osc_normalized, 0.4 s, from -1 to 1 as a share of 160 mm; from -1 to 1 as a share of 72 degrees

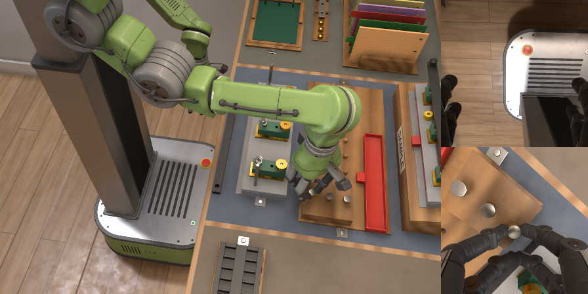R 460 -275 880, 1 -1 -100, -77 -64 0, 10, tips 18 -13 146, 18 13 146, -18 6 145, -18 -4 145. L 127 179 603, 0 0 -100, 0 -100 0, 126, tips 18 74 147, 18 -74 147, -18 -74 147, -18 74 147. Base. Camera 357 -750 1692, -10 55 -83, 99 17 -1

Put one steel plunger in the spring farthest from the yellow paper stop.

[-0.088, 0.049, 0.240, 0.001, 0.000, -0.112, 1.00, 0.000, 0.000, 0.000, 0.000, 0.000, 0.000, 0.000, 0.000, 0.000, 0.000, 0.000, 0.000, 0.000, 0.000, 0.000, 0.000, 0.000, 0.000, -1.00, 0.000, 0.000, 0.000, 0.000, 0.000, 0.000, 0.000, 0.000, 0.000, 0.000, 0.000, 0.000, 0.000, 0.000, 0.000]
